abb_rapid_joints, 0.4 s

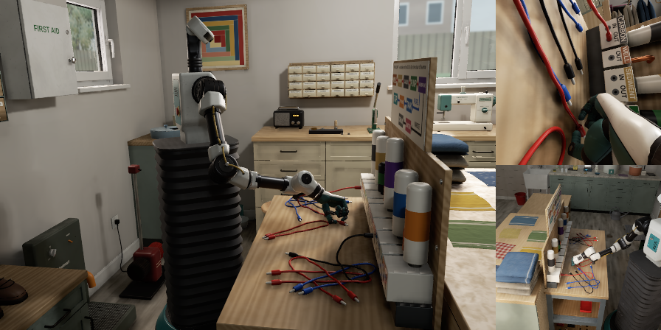R joints -9 32 85 1 -33 -7, 416 -516 3, 13 -55 -82, 98 21 1, 11, tips 17 28 106, 18 65 108, 6 43 74, -10 40 66, -21 39 60. Torso joints 425. Base. Camera -403 -1839 593, 31 92 -22, 94 -33 -4
MoveAbsJ [-8.6,31.9,84.9,1.3,-33.0,-7.4], vmax, fine, tool0;
g_MoveTo 10.9;
Set_thumb [17.3,28.3,106.2];
Set_index [17.7,65.4,107.8];
Set_middle [6.5,43.2,74.4];
Set_ring [-9.8,40.3,66.1];
Set_little [-21.4,39.2,59.5];
Set_torso [425.0];
Set_base [0.0,0.0,0.0];

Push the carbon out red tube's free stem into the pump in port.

MoveAbsJ [-8.3,31.2,83.6,0.6,-32.1,-7.4], vmax, fine, tool0;
g_MoveTo 9.2;
Set_thumb [17.2,30.8,106.0];
Set_index [17.7,62.8,107.6];
Set_middle [6.5,43.2,74.6];
Set_ring [-9.9,39.9,65.4];
Set_little [-21.1,39.5,59.8];
